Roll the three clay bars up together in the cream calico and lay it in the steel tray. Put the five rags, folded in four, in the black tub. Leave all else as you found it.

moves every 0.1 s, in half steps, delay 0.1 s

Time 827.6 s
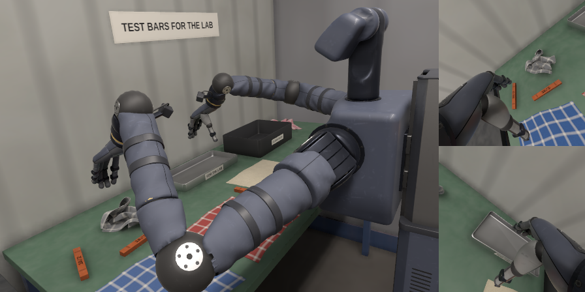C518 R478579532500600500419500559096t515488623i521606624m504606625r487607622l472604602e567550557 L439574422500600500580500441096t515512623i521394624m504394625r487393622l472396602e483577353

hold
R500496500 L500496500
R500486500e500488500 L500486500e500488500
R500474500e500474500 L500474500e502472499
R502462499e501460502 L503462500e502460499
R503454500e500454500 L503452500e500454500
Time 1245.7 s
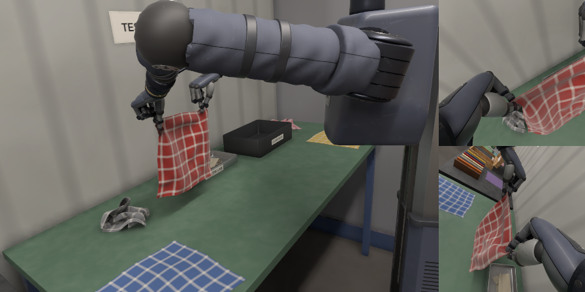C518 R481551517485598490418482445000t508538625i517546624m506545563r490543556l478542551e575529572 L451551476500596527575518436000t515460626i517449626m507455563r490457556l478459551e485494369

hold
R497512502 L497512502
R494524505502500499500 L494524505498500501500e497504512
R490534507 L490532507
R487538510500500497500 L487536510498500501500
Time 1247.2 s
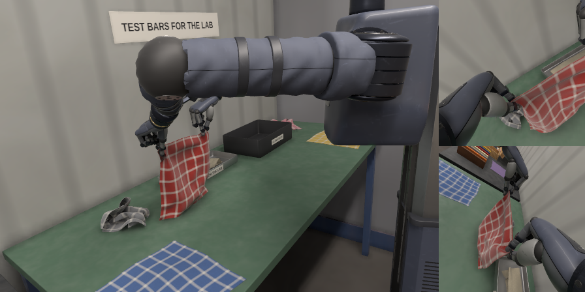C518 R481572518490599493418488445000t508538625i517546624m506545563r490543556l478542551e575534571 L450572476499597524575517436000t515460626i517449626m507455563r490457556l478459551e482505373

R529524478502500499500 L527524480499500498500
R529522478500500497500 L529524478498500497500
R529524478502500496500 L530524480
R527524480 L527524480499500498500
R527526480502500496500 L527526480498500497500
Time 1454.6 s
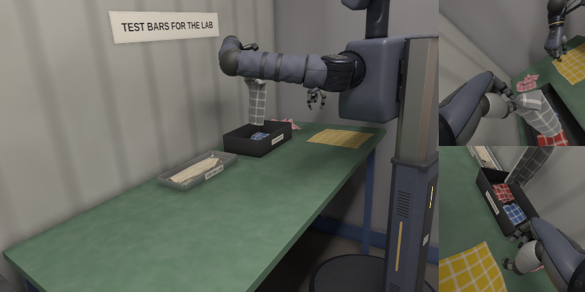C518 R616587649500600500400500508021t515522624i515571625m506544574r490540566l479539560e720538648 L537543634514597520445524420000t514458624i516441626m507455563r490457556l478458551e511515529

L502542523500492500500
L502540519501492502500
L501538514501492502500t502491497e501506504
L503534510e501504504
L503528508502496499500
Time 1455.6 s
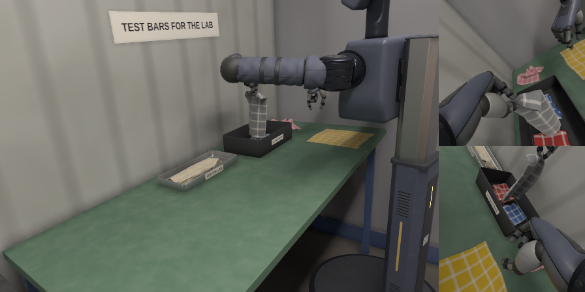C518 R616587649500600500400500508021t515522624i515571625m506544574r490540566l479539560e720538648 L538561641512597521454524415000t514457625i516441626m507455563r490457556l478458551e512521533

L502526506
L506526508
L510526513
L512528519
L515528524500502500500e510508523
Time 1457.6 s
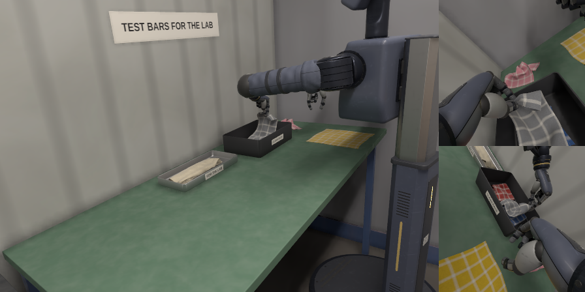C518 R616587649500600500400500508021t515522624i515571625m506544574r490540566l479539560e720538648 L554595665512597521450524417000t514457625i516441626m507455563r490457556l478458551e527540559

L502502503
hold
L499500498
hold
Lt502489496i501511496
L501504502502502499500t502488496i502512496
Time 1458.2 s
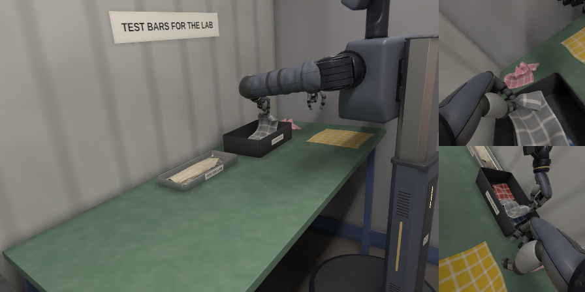C518 R616587649500600500400500508021t515522624i515571625m506544574r490540566l479539560e720538648 L555596666512597521450524417000t514457625i516441626m507455563r490457556l478458551e528541560

L502510506503502498500i502512496
L502514506503502498500
L499512506505502496500
L496514498
L492516489504504499500
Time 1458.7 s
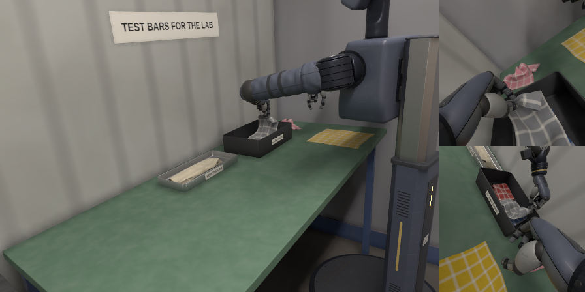C518 R616587649500600500400500508021t515522624i515571625m506544574r490540566l479539560e720538648 L555599668515596523449528418000t514457624i516441626m507455563r490457556l478458551e530545561

L486516481504504499500
L481518474502504499500
L478516474502504499500
L478518474503502498500
L481518474503502498500
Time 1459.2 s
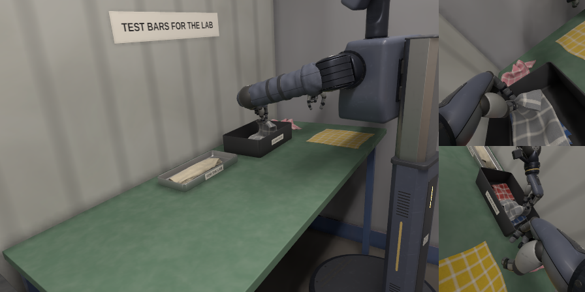C518 R616587649500600500400500508021t515522624i515571625m506544574r490540566l479539560e720538648 L551603662517595525447530421000t514457624i516441626m507455563r490457556l478458551e527550556

L482518476503504498500
L482518479503504498500e493514480
L482520479503504498500e493514480
L484518479505504496500e494518482
L484518479
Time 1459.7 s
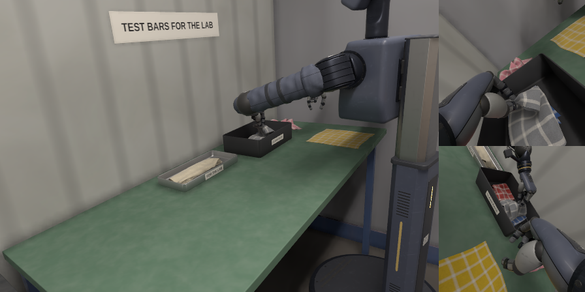C518 R616587649500600500400500508021t515522624i515571625m506544574r490540566l479539560e720538648 L546608656520594528445534424000t514457624i516441626m507455563r490457556l478458551e524555550

L484518482503500498500
L485520484505500496500
L489520486505500496500
L493518490
L496516495
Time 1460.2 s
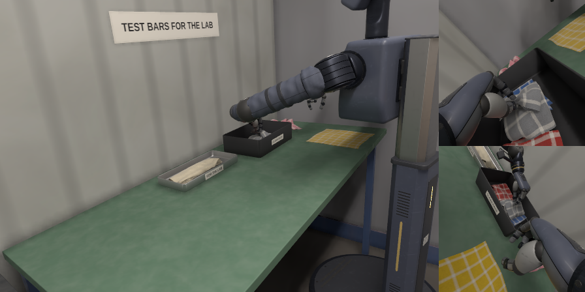C518 R616587649500600500400500508021t515522624i515571625m506544574r490540566l479539560e720538648 L542613652523592531446539425000t514457624i516441626m507455563r490457556l478458551e523560545

L499514498
L502510499
L500506500
Lt501497498i500506498m500500502r500501502l500501501
Lt501511500i499495499m500501507r500501504l501501503
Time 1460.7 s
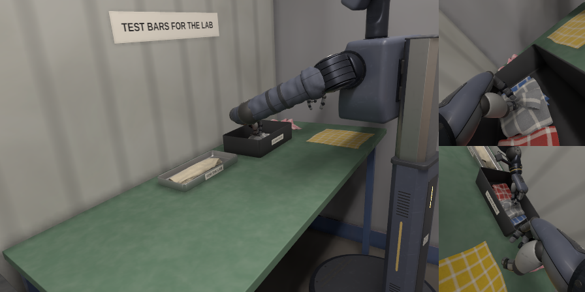C518 R616587649500600500400500508021t515522624i515571625m506544574r490540566l479539560e720538648 L542616652523592531446539425000t514457624i516441626m507455563r490457556l478458551e524563544

Lt501520500i499488500m500500507r500503507l501502507
Lt500520500i499486500m499501508r500502507l500501504
Lt500513500i500491500
Lt500505500i500497500m500501504l500500502
Lm500500502r500500502
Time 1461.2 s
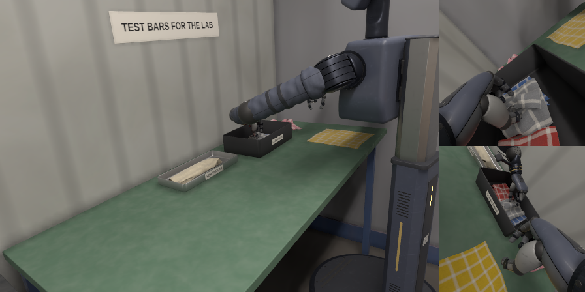C518 R616587649500600500400500508021t515522624i515571625m506544574r490540566l479539560e720538648 L542616652523592531446539425021t515478624i515427625m506457573r490460565l478460556e524563544

hold
L499500498l500500501
Li500501500
L499500496
Ll501500501
L498498497
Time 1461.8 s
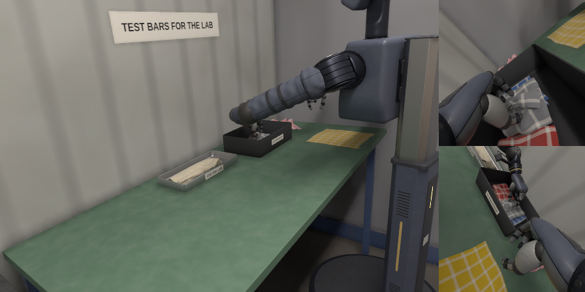C518 R616587649500600500400500508021t515522624i515571625m506544574r490540566l479539560e720538648 L542616651522592531446539425022t515479625i515427625m506457574r490460566l478461559e524563544

L498498497498500501500
L496498495
L496498495498500501500
L496496495
L496496495498500501500
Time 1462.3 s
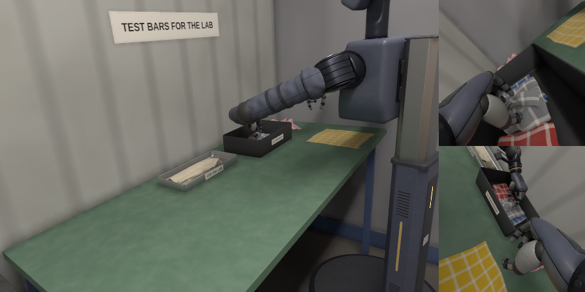C518 R616587649500600500400500508021t515522624i515571625m506544574r490540566l479539560e720538648 L541616650522593530446537425022t515479625i515427625m506457574r490460566l479461560e523562543

L496498495
L496498495498500501500
L495494494
L495490494498500501500
L497486492496500501500
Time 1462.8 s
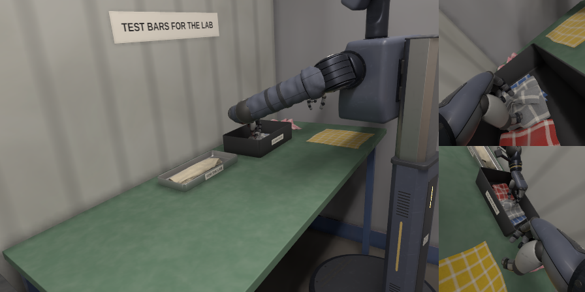C518 R616587649500600500400500508021t515522624i515571625m506544574r490540566l479539560e720538648 L540615649521593529445536424022t515479625i515427625m506457574r490460566l479461560e522561542

L497482492
L494478492497500502500
L494476492497500502500
L496470491495498504500e485468494
L497464490494496505500e481458492
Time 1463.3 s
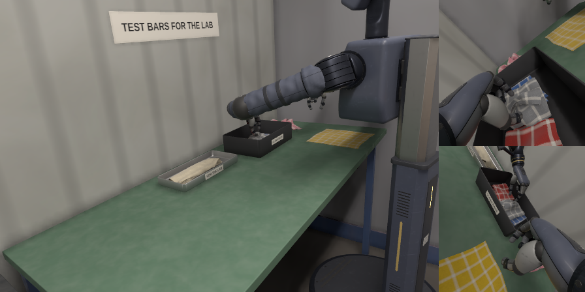C518 R616587649500600500400500508021t515522624i515571625m506544574r490540566l479539560e720538648 L538609647519595526445532423022t515479625i515427625m506457574r490460566l479461560e520557540

L502454489492494506500e480452490
L505450486491492504500e480446487
L504448485490488507500
L507450482489488506500
L513452480489488506500
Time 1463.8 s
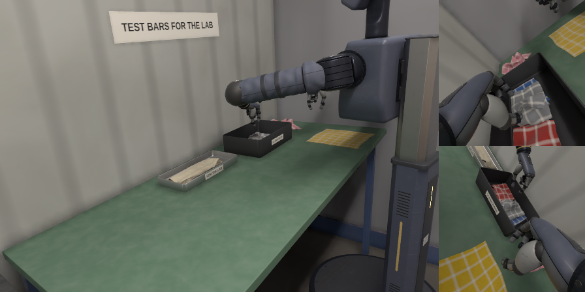C518 R616587649500600500400500508021t515522624i515571625m506544574r490540566l479539560e720538648 L539597643511597520450523417022t515479625i515427625m506457574r490460566l479461560e514543537

L516454475488486507500
L520454473488484507500
L523456470486484505500
L521464472488486504500e502434496
L516472478490490503500e502448493
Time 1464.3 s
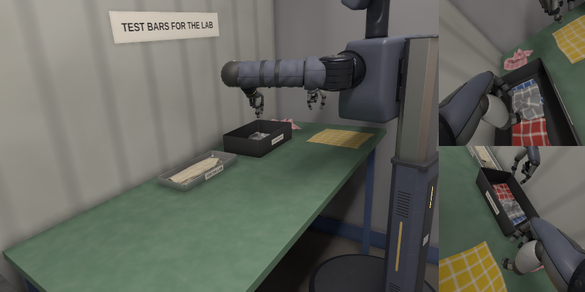C518 R616587649500600500400500508021t515522624i515571625m506544574r490540566l479539560e720538648 L543585635504599510461511409022t515479625i515427625m506457574r490460566l479461560e512525534

L509484488494494502500e503476500
hold
hold
hold
L502508509500502500500t500495500i500504500
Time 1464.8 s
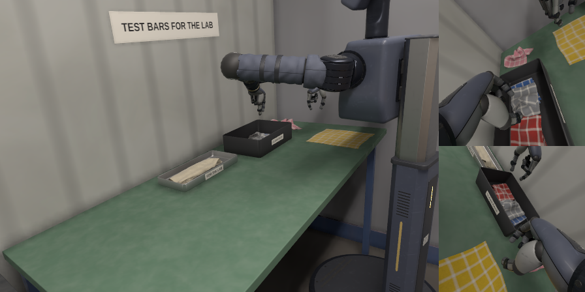C518 R616587649500600500400500508021t515522624i515571625m506544574r490540566l479539560e720538648 L545582633502600506464507407022t515479625i515427625m506457574r490460566l479461560e512518533

L504516519498506501500t500494500i500505500
L506524528497508500500i500505500
L506526531497508500500t500495500i500505500
L504530532498510501500t500495500i500505500
L502530533498510501500t500495500i500505500
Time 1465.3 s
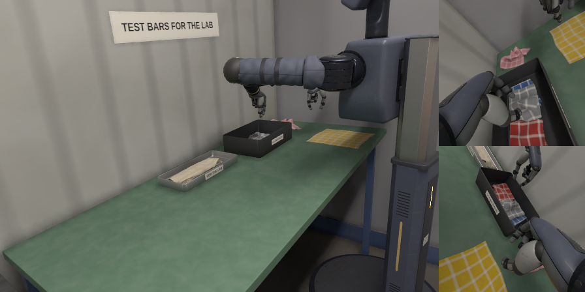C518 R616587649500600500400500508021t515522624i515571625m506544574r490540566l479539560e720538648 L546587639503600504459505409012t515472625i516434626m506457574r490460566l479461560e514523539

L504532535498510501500t500496500i500506500
L506534538497510502500t500495500i500506500
L506536538497510502500t500495500i500506500
L505536536498510501500t500495500i501506500
L502536533500510503500t500495500i501506500
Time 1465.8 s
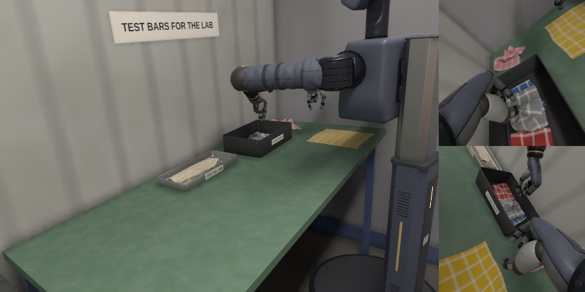C518 R616587649500600500400500508021t515522624i515571625m506544574r490540566l479539560e720538648 L547597649502600501450502413000t515464625i516443626m506457574r490460566l479461560e520532551

L503534530500508503500t500495500i501506500
L504532525498506501500t500495500e528520534
L503532520498506501500t500496499i501506498
L500530517t500494498i501506498m500500497r500499498l500500498
L500530513498504501500t500495498i500503499r500500497
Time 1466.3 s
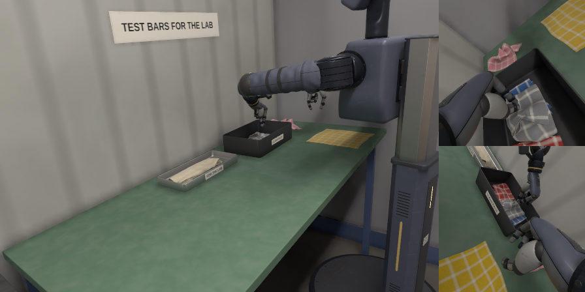C518 R616587649500600500400500508021t515522624i515571625m506544574r490540566l479539560e720538648 L548606656500600500444500417000t515461625i517450625m506457574r490460566l479461560e528539560

L498530511t500496499i500499500m500500499r500500498
L501530512500502503500m500500501r500500501l500500501
L501530512500502503500
L500528510500502500500t500497499i500499500m500500501
L501526504500502500500m500500501
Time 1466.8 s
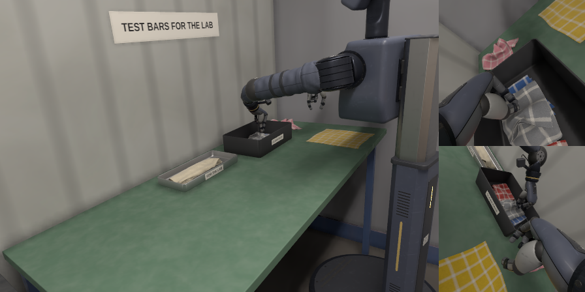C518 R616587649500600500400500508021t515522624i515571625m506544574r490540566l479539560e720538648 L548614659499600498442498419000t515461625i517450625m506457573r490460565l479461559e534545565

L500522503
L501520502
L498520501
L500518500t500489497i501509497m500500499r500500499l500500499
L500516500t502481493i503516493m500500497r500500497l500500497
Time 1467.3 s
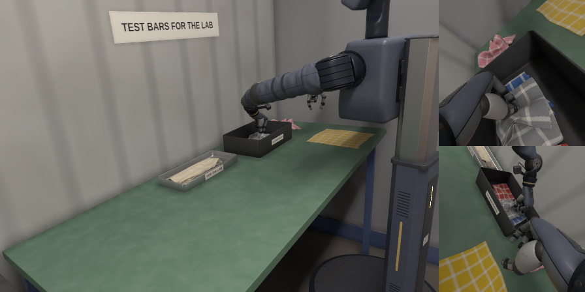C518 R616587649500600500400500508021t515522624i515571625m506544574r490540566l479539560e720538648 L548620660499600499441498419000t515461625i517450625m506457574r490460566l479460559e538550567

L500512500t503475491i504521490
L499508498t503477491m500500497l501500498
Lt502489496i502509496m500500499l501500500
Lt502513500i499485501m500500502r500500502l500500502
Lt501526500i498473501m500500504
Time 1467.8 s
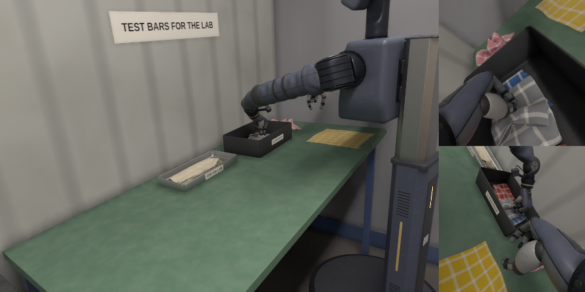C518 R616587649500600500400500508021t515522624i515571625m506544574r490540566l479539560e720538648 L548622660499600499441498419000t514459625i517450625m506457570r490460563l479460556e539552567

Lt501526501i498470501r500500502
Lt500522499i499480499r500500502l500500502
Lt500515499i499489499
Lt500509498i500496499
Lt500501500i500499500
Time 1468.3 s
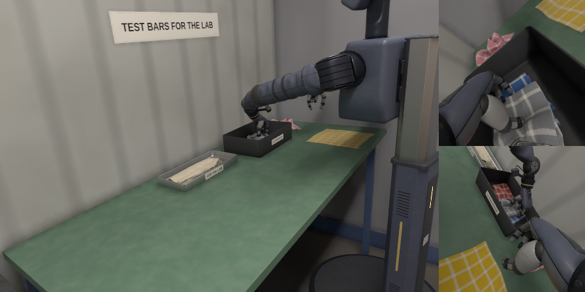C518 R616587649500600500400500508021t515522624i515571625m506544574r490540566l479539560e720538648 L548622660499600499441498419039t515491624i515417625m506456574r490460566l478461560e539552567

Lt500497500
Li500501500
L499500498
L498500497
hold
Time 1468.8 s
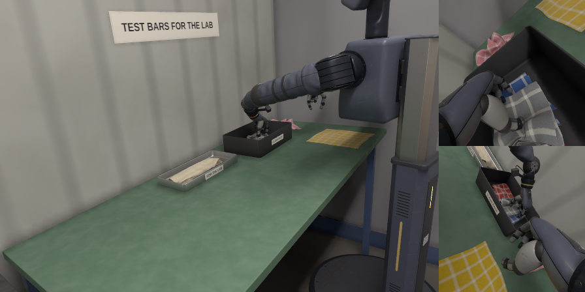C518 R616587649500600500400500508021t515522624i515571625m506544574r490540566l479539560e720538648 L548622660499600499441498419037t515489624i515418625m506456574r490460566l478460560e539552567

hold
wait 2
L499500498
L498500497
L496500495
L497500492
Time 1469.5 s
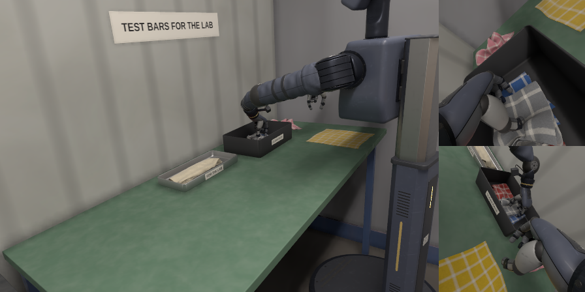C518 R616587649500600500400500508021t515522624i515571625m506544574r490540566l479539560e720538648 L547623659499600499441498419037t515489624i515418625m506456574r490460566l478460560e538552567

L497500492
L495500494
L494500492
L494500492
L495500494e493492498
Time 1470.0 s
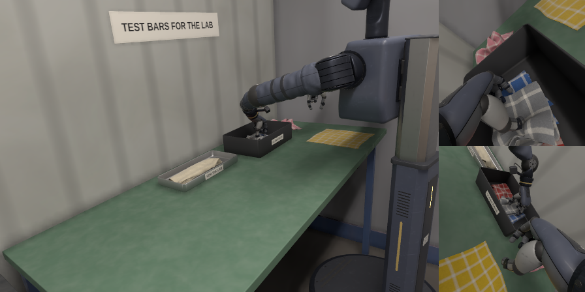C518 R616587649500600500400500508021t515522624i515571625m506544574r490540566l479539560e720538648 L546623657499600499441498419037t515489624i515418625m506456574r490460566l478460560e536552565

L495500494t500499501
L495498494
L495498494
L495500494
L495500494t500501500
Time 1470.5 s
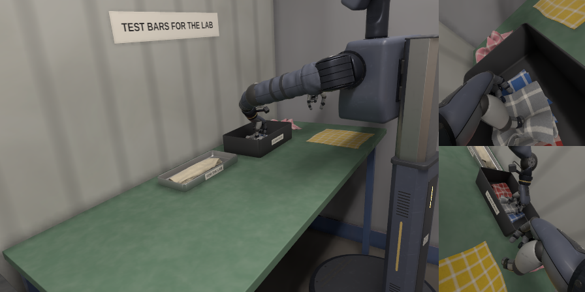C518 R616587649500600500400500508021t515522624i515571625m506544574r490540566l479539560e720538648 L545622656499600499441498419036t515488625i515418625m506456574r490460566l478460560e534550564

L496500495
L496500495
hold
L498500497
L499496496t500501499
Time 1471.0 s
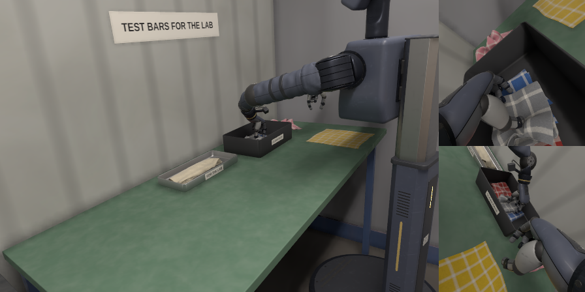C518 R616587649500600500400500508021t515522624i515571625m506544574r490540566l479539560e720538648 L544623655499600499441498419036t515488625i515418625m506456574r490460566l478460560e533550562

L499490496
L499484498
L500478500
L499474498
L498470497t500495500i500504500
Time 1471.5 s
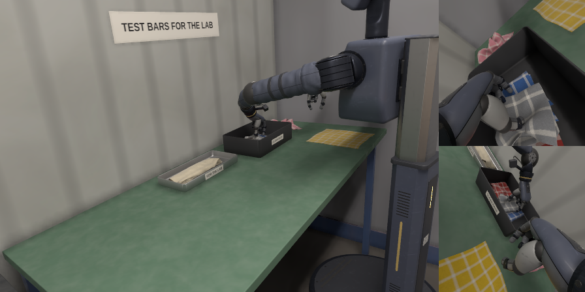C518 R616587649500600500400500508021t515522624i515571625m506544574r490540566l479539560e720538648 L544619654499600499441498419037t515489624i515418625m506456574r490460566l478460560e531548561

L500464493500498500500t500493500i500508500
L500458487502494499500i500506500r500500499l500500499
L500448480503490498500t500498500i500502500r499500500l500501500e466458471
L502440476503488498500t500497500i500504500
L503434470503484498500
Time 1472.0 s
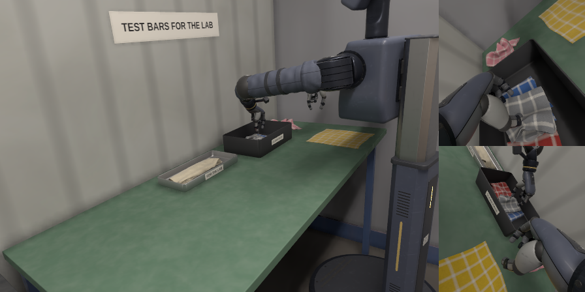C518 R616587649500600500400500508021t515522624i515571625m506544574r490540566l479539560e720538648 L543607651500600500446500416027t515483624i515424625m506456574r490460566l478461559e525541556

L505434466503482498500t500496500i500504500l501500500
L503436468503484498500t500499500i500501500r501500500
L503442470503484498500t501492499i501509499m500500499r501499498l501499499e478450461
L502454476503486498500t500498500i500501500m500500501r500499500l500499500e486454471
L502464483503490498500t500495499i500505499m500500499r500500499
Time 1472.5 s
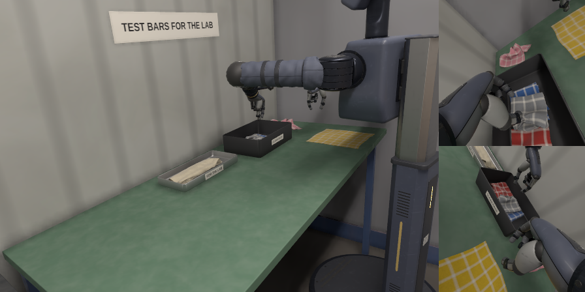C518 R616587649500600500400500508021t515522624i515571625m506544574r490540566l479539560e720538648 L544590643501600504460504409017t516476624i516432625m506457573r490460565l479461559e517527545

L503480490t499502501i499496501m500500501r500500501l500501501
Ll500501500
hold
Lt500501500i500499500
L500502500t500495500i500505500
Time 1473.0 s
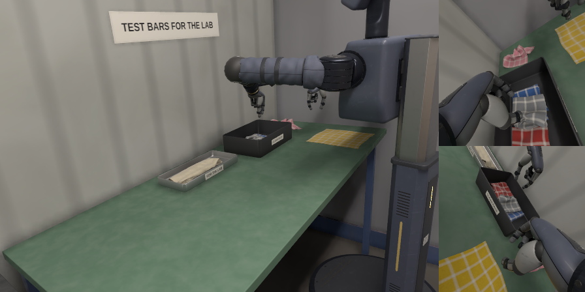C518 R616587649500600500400500508021t515522624i515571625m506544574r490540566l479539560e720538648 L545587641502600505463506407020t515478624i515429626m506457574r490459566l478461560e515522542

L499512506498504501500t500495499i500506499m500500499
L500524513497506500500t500497500i500504500m500499500
L502536519497510500500t500497499i500504499m500499500
L500540523497512502500t501494499i501507498m500500498r500500498l501499498
L500544523497512502500t500499500i500502500m500501500r500501500l501500500
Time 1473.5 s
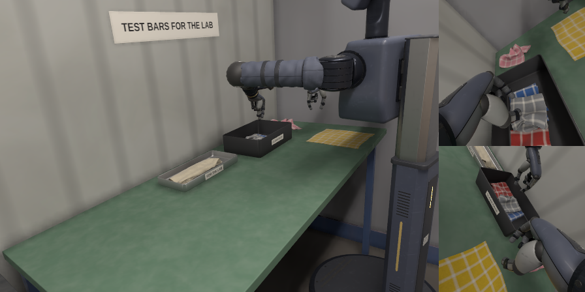C518 R616587649500600500400500508021t515522624i515571625m506544574r490540566l479539560e720538648 L545593644502600503457504410012t515472624i515435625m506456574r490459566l478461559e517527545

L501546524498512501500t500497500i500504500m500500499r500500499l500500499
L501548522498512501500t500503501i499496501m500500501r500500501l500500501
L500546520497512502500m500500501
L500544517498512501500e523528528
L501540514501510502500
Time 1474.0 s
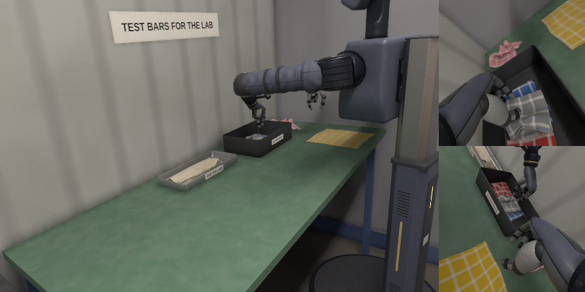C518 R616587649500600500400500508021t515522624i515571625m506544574r490540566l479539560e720538648 L545605650501600500447500415011t515472624i515435625m506457574r490460566l479461559e522538553

L497536510501508502500
L499534506500508500500
L499532506500508500500
L499530506500508500500
L498528504
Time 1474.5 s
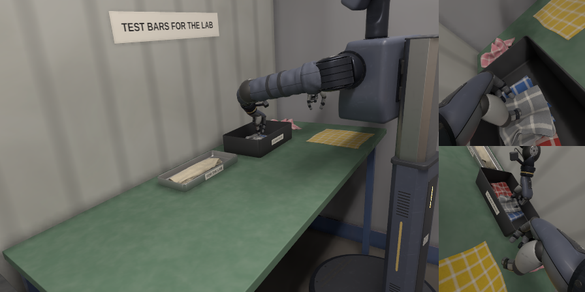C518 R616587649500600500400500508021t515522624i515571625m506544574r490540566l479539560e720538648 L545615652501600500440500420012t515473624i515434625m506457574r490460566l479461559e528545558

L501524502500504500500
L500520500
L500518500
L500516500
L500514500
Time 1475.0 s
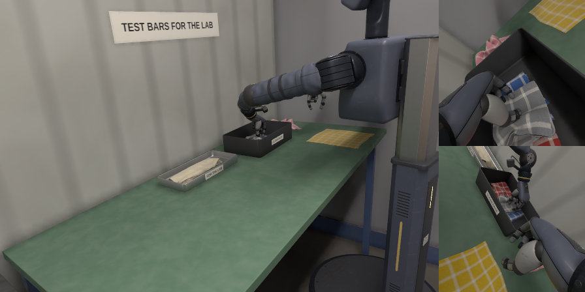C518 R616587649500600500400500508021t515522624i515571625m506544574r490540566l479539560e720538648 L545621653501600500438500421012t515473624i515434625m506457574r490460566l479461559e531550560

L500510500
L500508500
L501504502501498502500
L504502505
L507500512500496500500
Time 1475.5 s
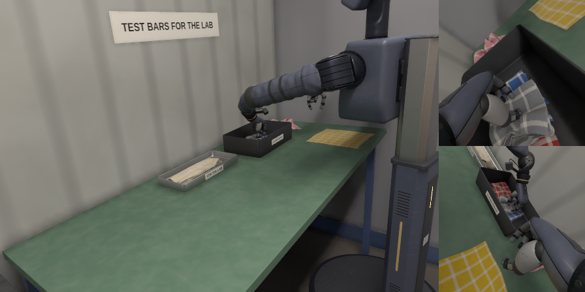C518 R616587649500600500400500508021t515522624i515571625m506544574r490540566l479539560e720538648 L545623653500600500439500421012t515473624i515434625m506457574r490460566l479461559e532552561

L512500519i500499500
L515500524500494500500
L515500524500492500500
L515500524500494500500
L515500524500494500500
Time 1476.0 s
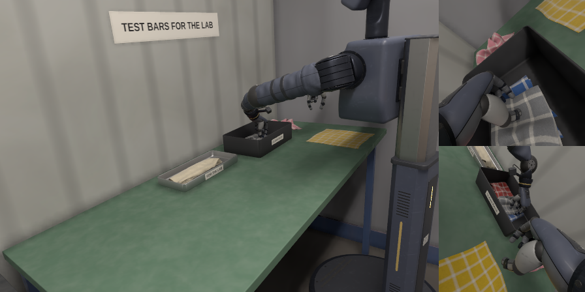C518 R616587649500600500400500508021t515522624i515571625m506544574r490540566l479539560e720538648 L548623659500600500443500418013t515473624i515434625m506457574r490460566l479461559e536552565

L515500524500494500500
L513498520501494502500
L509500516
L506498511500498500500
L502496503
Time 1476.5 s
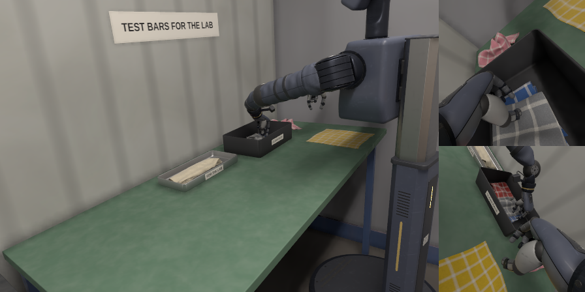C518 R616587649500600500400500508021t515522624i515571625m506544574r490540566l479539560e720538648 L552623664500600500446500416013t515473624i515434625m506457574r490460566l479461559e542552569

L500490500e496486501
L499482498
L500474500
L500470500
L499468498t500504500i500496500
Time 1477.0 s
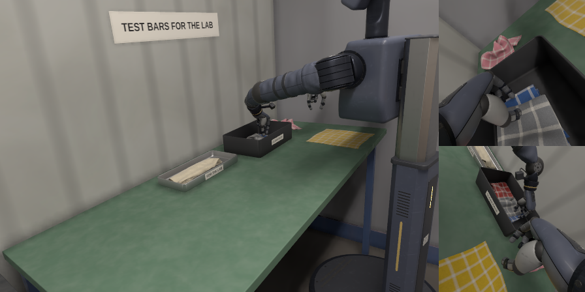C518 R616587649500600500400500508021t515522624i515571625m506544574r490540566l479539560e720538648 L552619664500600500447500415013t515473624i515434625m506457574r490460566l479461559e541549570

L498462494500498500500t500505500i500495500
L500456487500496500500
L500448477502492499500
L502440469503490498500e450446463
L503434460503488498500
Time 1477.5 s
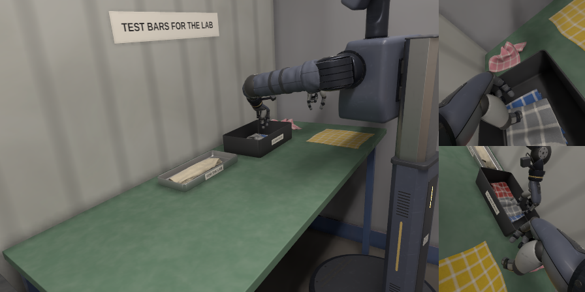C518 R616587649500600500400500508021t515522624i515571625m506544574r490540566l479539560e720538648 L552607661500600501451501413020t515478624i515429625m506457574r490460566l479461559e533542565

L502434456503488498500
L502438456503488498500
L503444460502490499500
L503454468502492499500e482450469
L502466476500492497500
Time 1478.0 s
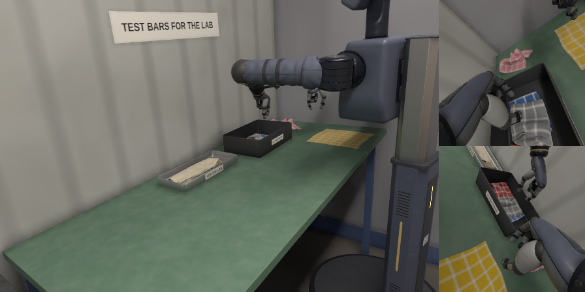C518 R616587649500600500400500508021t515522624i515571625m506544574r490540566l479539560e720538648 L552590650501600505460505408020t515478624i515429625m506457574r490460566l479461559e521526553

L502480489
hold
L500500500
hold
R503500500 L504500499
